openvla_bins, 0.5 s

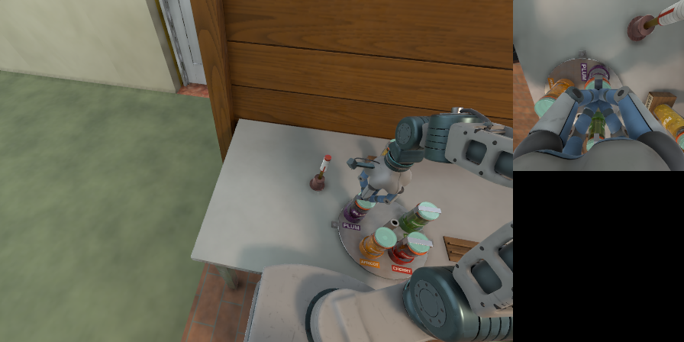R 337 71 690, 0 57 82, 82 -47 33, 0, tips 0 -9 158, 10 0 159, 0 9 158, -11 0 158. Base. Camera 757, 0 -57 -82

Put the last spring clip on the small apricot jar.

130 124 119 128 127 127 0 128 117 132 141 128 133 128 141 134 115 128 134 128 128 128
